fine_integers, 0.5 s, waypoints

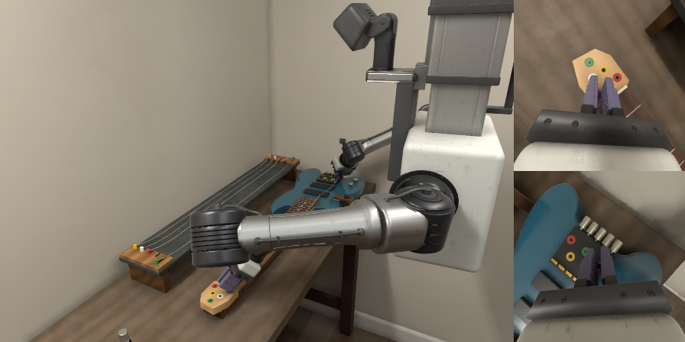R 386 -607 961, 43 -51 -74, -76 -65 1, 10. L 481 233 962, 52 42 -74, 62 -78 0, 9. Base. Camera 41 924 1619, 40 -83 -39, -91 -42 -4
38636,-60657,96111,24330,-11202,9306,952,48076,23333,96235,-25775,-8985,-9900,948,0,0,0

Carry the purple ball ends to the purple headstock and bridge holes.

38535,-60640,95674,24330,-11207,9312,0,47973,23341,95904,-25801,-9009,-9907,0,2,21,-1
